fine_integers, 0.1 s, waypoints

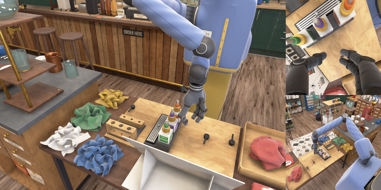R 733 37 164, -1 0 -100, -84 55 1, 40, tips 0 -32 177, 15 30 178, -15 30 178. Base. Camera 1486 166 803, -74 -38 -56, -45 89 -1
73277,3667,16377,14923,-27592,-109,3963,0,-3187,17668,1517,3045,17820,-1517,3006,17805,0,0,0

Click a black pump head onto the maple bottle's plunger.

70072,6634,12012,11991,-29080,-105,3954,0,-3158,17621,1517,3066,17814,-1517,3024,17799,-5,-5,-7
